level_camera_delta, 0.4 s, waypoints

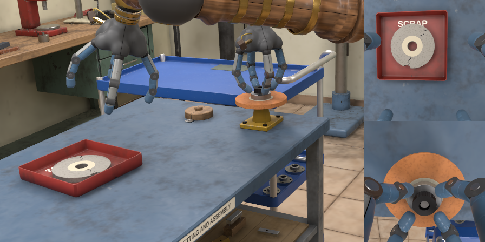R 192 467 1701, 0 100 0, -25 0 97, 51, tips 0 -35 179, 35 0 178, 0 35 179, -35 0 178. L -202 371 1424, -32 93 16, -5 -18 98, 169, tips 0 94 179, 95 0 179, 0 -94 179, -94 0 179. Camera 585, -2 31 95, 100 8 0

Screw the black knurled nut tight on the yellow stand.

R500501500500412501506t500497500i504500500m500503500r496500500 L500501500499500499501t500500500i500500500m500499500r499500501
